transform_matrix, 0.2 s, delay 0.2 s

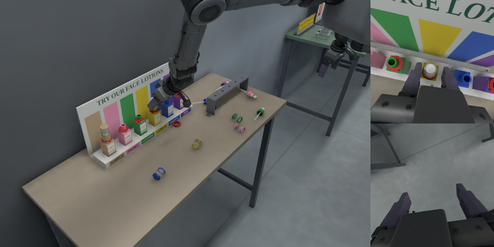R 299 -237 933, 19 -6 -98, 25 -96 11, 94. L 333 640 944, 52 34 -78, 50 -86 -5, 42. Base. Camera -647 919 1611, 73 -31 -60, -39 -92 0
right matrix: 0.948 0.254 0.190 0.299 0.270 -0.961 -0.060 -0.237 0.168 0.108 -0.980 0.933; gripper: 0.094
left matrix: 0.694 0.502 0.516 0.333 0.369 -0.863 0.345 0.640 0.618 -0.049 -0.784 0.944; gripper: 0.042
base: 0.000 0.000 0.000

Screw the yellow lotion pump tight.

right matrix: 0.948 0.254 0.191 0.299 0.270 -0.961 -0.060 -0.238 0.168 0.109 -0.980 0.933
left matrix: 0.957 0.254 0.141 0.336 0.246 -0.967 0.072 0.645 0.154 -0.034 -0.987 0.944
